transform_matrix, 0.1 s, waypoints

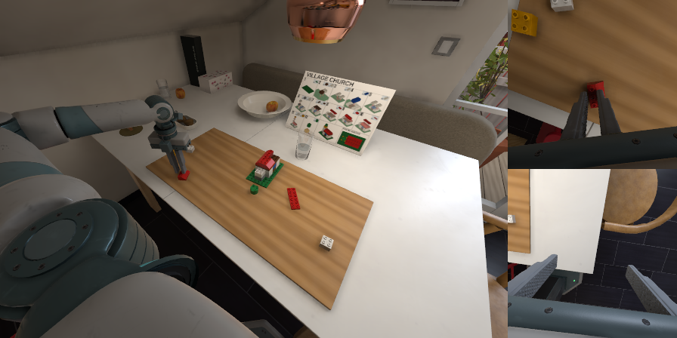R 420 -309 331, 0 0 -100, 0 -100 0, 128. L 372 633 44, 0 0 -100, 55 -84 0, 17. Base. Head 38 43. Camera 118 52 576, 57 45 -69, 62 -78 0
right matrix: 1.000 0.000 -0.002 0.420 0.000 -1.000 0.000 -0.309 -0.002 0.000 -1.000 0.331; gripper: 0.128
left matrix: 0.838 0.546 -0.005 0.372 0.546 -0.838 0.000 0.633 -0.004 -0.003 -1.000 0.044; gripper: 0.017
base: 0.000 0.000 0.000
head: 0.671 0.755

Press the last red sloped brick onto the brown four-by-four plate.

right matrix: 1.000 0.000 -0.001 0.420 0.000 -1.000 0.000 -0.310 -0.001 0.000 -1.000 0.331
left matrix: 0.841 0.541 -0.003 0.371 0.541 -0.841 -0.004 0.633 -0.005 0.002 -1.000 0.042
base: -0.001 0.000 0.000
head: 0.656 0.755
